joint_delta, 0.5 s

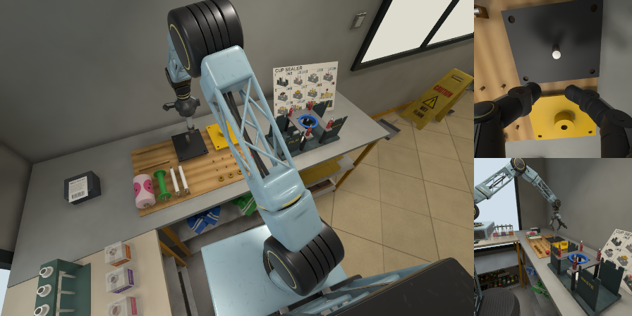R joints -16 43 -6 88 4 49 15, 791 155 171, 0 -1 -100, 99 -10 0, 30, tips 0 -28 176, 30 124 157, 0 26 179, -30 124 157. Torso joints 545. Base. Head -19 53. Camera 10 179 888, 57 -20 -80, -33 -94 0

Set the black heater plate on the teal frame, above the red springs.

R497544528472482483441499t500500500i500500500m500500500r500499501
